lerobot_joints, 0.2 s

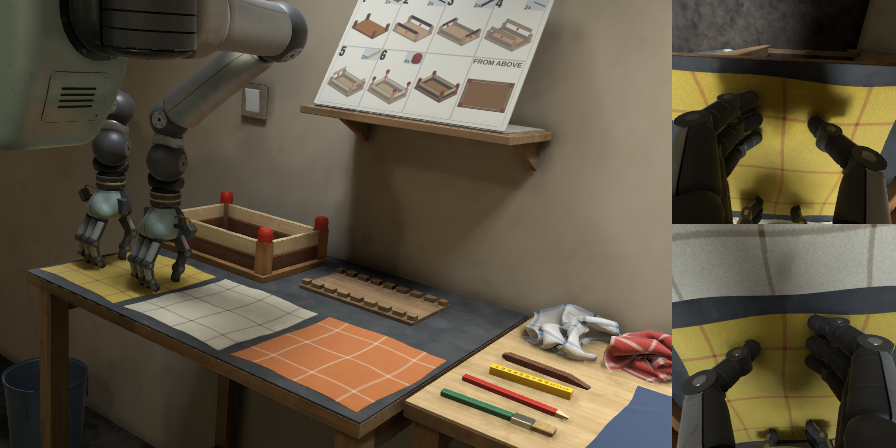R joints 93 -2 -128 99 -52 -3 19, 404 23 18, -1 1 -100, -98 18 1, 45, tips 0 -33 145, 23 32 147, 0 30 147, -23 29 147. L joints 87 38 -121 109 -60 -12 -32, 435 200 18, -1 1 -100, 98 -18 -1, 45, tips 0 34 145, 23 -33 147, 0 -30 147, -23 -30 147. Torso joints 792. Base. Camera -612 -873 480, 86 44 -24, 48 -88 9
{"right_j1.pos": 92.8, "right_j2.pos": -1.8, "right_j3.pos": -128.0, "right_j4.pos": 98.9, "right_j5.pos": -51.5, "right_j6.pos": -2.5, "right_j7.pos": 18.9, "right_grip.pos": 36, "right_thumb_x.pos": 0.0, "right_thumb_y.pos": -33.4, "right_thumb_z.pos": 145.3, "right_index_x.pos": 23.0, "right_index_y.pos": 31.6, "right_index_z.pos": 146.6, "right_middle_x.pos": 0.0, "right_middle_y.pos": 29.6, "right_middle_z.pos": 146.6, "right_ring_x.pos": -23.0, "right_ring_y.pos": 29.1, "right_ring_z.pos": 146.6, "left_j1.pos": 87.4, "left_j2.pos": 37.5, "left_j3.pos": -121.5, "left_j4.pos": 108.5, "left_j5.pos": -59.5, "left_j6.pos": -11.9, "left_j7.pos": -31.8, "left_grip.pos": 36, "left_thumb_x.pos": 0.0, "left_thumb_y.pos": 33.6, "left_thumb_z.pos": 145.2, "left_index_x.pos": 23.0, "left_index_y.pos": -32.9, "left_index_z.pos": 147.1, "left_middle_x.pos": 0.0, "left_middle_y.pos": -29.5, "left_middle_z.pos": 146.8, "left_ring_x.pos": -23.0, "left_ring_y.pos": -29.8, "left_ring_z.pos": 146.6, "t1.pos": 791.7, "forward.pos": 0.0, "left.pos": 0.0, "turn_left.pos": 0.0}

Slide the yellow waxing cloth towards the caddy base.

{"right_j1.pos": 92.6, "right_j2.pos": -1.9, "right_j3.pos": -128.1, "right_j4.pos": 98.8, "right_j5.pos": -51.4, "right_j6.pos": -2.5, "right_j7.pos": 18.8, "right_grip.pos": 31, "right_thumb_x.pos": 0.0, "right_thumb_y.pos": -32.4, "right_thumb_z.pos": 145.3, "right_index_x.pos": 23.0, "right_index_y.pos": 27.0, "right_index_z.pos": 146.5, "right_middle_x.pos": 0.0, "right_middle_y.pos": 24.7, "right_middle_z.pos": 146.6, "right_ring_x.pos": -23.0, "right_ring_y.pos": 24.1, "right_ring_z.pos": 146.6, "left_j1.pos": 87.1, "left_j2.pos": 37.5, "left_j3.pos": -121.5, "left_j4.pos": 108.4, "left_j5.pos": -59.3, "left_j6.pos": -11.8, "left_j7.pos": -32.0, "left_grip.pos": 32, "left_thumb_x.pos": 0.0, "left_thumb_y.pos": 32.8, "left_thumb_z.pos": 145.2, "left_index_x.pos": 23.0, "left_index_y.pos": -32.0, "left_index_z.pos": 147.1, "left_middle_x.pos": 0.0, "left_middle_y.pos": -24.6, "left_middle_z.pos": 146.8, "left_ring_x.pos": -23.0, "left_ring_y.pos": -24.8, "left_ring_z.pos": 146.6, "t1.pos": 791.0, "forward.pos": 0.0, "left.pos": 0.1, "turn_left.pos": 0.0}
